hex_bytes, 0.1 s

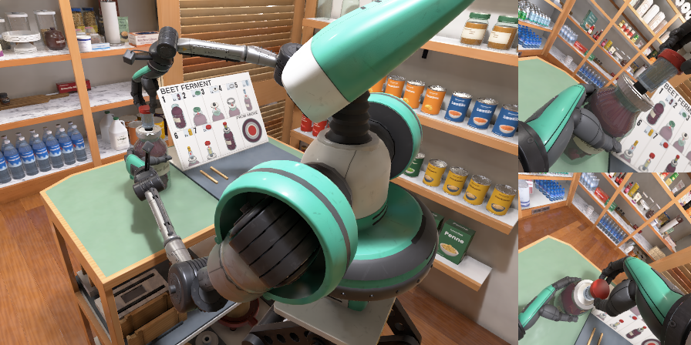R -311 371 984, 0 100 0, -76 0 64, 35, tips 15 20 124, 24 71 126, 6 70 125, -10 43 56, -22 42 51. L -310 528 978, 25 18 95, 97 1 -26, 96, tips 15 10 123, 21 -108 121, 4 -107 126, -13 -107 122, -28 -103 103. Base. Camera 652, 3 51 86, 100 -6 0

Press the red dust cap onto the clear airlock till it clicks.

800800806800800800A237FB7BE8078068218078028218078008008008008008008008008008008008000008008337F27FF7E97F38007DE7F38027EA7F48017F47F8800800800
